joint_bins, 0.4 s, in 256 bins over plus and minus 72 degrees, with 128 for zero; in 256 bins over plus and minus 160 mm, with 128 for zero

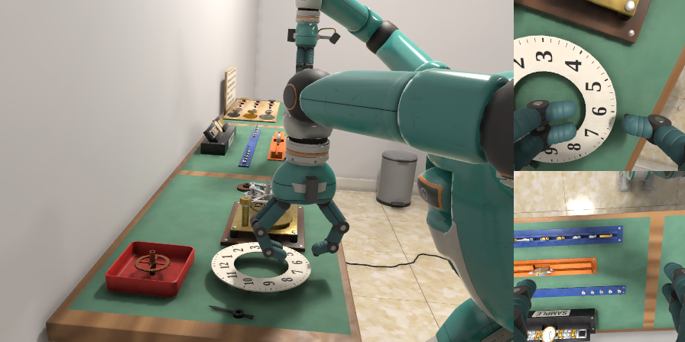R joints 150 98 -89 107 -61 110 134, 416 -338 212, 0 0 -100, 0 100 0, 126, tips 0 -75 146, 12 74 147, -12 74 147. L joints 120 93 -82 126 -75 84 -106, 418 265 32, 0 -1 -100, -97 -25 0, 40, tips 0 29 129, 12 -28 131, -12 -28 130. Torso joints 359. Base. Camera 446 903 355, 6 -95 -30, -100 -8 5

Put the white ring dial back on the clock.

128 128 128 128 128 128 128 255 128 128 128 128 128 128 128 128 128 125 127 127 129 125 125 129 82 128 128 128 128 128 128 128 128 128 128 128 128 128
